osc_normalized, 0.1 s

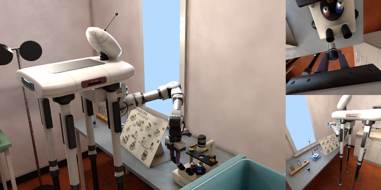R 310 -422 189, 0 0 -100, 0 -100 0, 29. Base. Camera -629 -1374 1026, 58 75 -33, 78 -62 -3

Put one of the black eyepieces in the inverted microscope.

[0.014, 0.008, -0.015, 0.000, 0.000, 0.000, 0.58, 0.000, 0.000, 0.000]
